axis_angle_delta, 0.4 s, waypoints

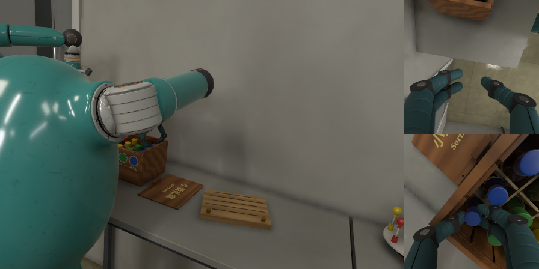R 501 -1 119, 14 -13 -98, -69 69 -19, 14, tips 0 -16 145, 12 16 147, -12 16 147. L 393 331 270, 0 -1 -100, -99 -12 0, 28, tips 0 23 145, 12 -22 147, -12 -22 146. Base. Camera -473 -608 541, 88 36 -29, 41 -90 12

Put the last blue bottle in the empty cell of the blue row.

right position: 0.1 -0.1 0.7; rotation: 0.50 -0.87 0.00 0.3; gripper: 1.7; thumb: 0.0 -0.2 0.0; index: 0.0 0.1 0.0; middle: 0.0 0.1 0.0
left position: 0.1 -0.1 0.0; rotation: -0.30 -0.08 -0.95 0.9; gripper: 2.8; thumb: 0.0 -0.1 0.0; index: 0.0 0.0 0.0; middle: 0.0 0.1 0.0
base: -0.1 0.1 0.0
